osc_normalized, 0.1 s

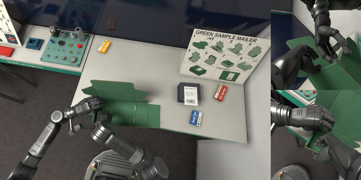R 399 76 868, -24 20 -95, 97 13 -21, 30, tips 17 34 122, 21 75 125, 4 83 125, -12 91 122, -28 92 108. L 493 89 900, 52 -67 -53, -17 53 -83, 25, tips 15 -24 125, 21 -64 125, 4 -65 125, -12 -65 122, -28 -67 109. Base. Camera 328 -133 1715, 33 6 -94, 18 -98 0

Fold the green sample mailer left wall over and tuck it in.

[0.006, -0.082, 0.081, -0.032, -0.051, 0.070, 0.15, -0.006, -0.060, 0.012, 0.000, 0.020, 0.004, 0.000, 0.000, 0.000, -0.001, -0.028, 0.000, 0.000, -0.022, 0.003, -0.001, 0.001, 0.014, 0.012, 0.010, -0.006, 0.42, 0.000, 0.000, 0.000, 0.000, -0.009, 0.000, 0.000, -0.008, -0.001, 0.000, 0.000, 0.000, 0.000, 0.000, 0.000, 0.000, 0.000, 0.000]
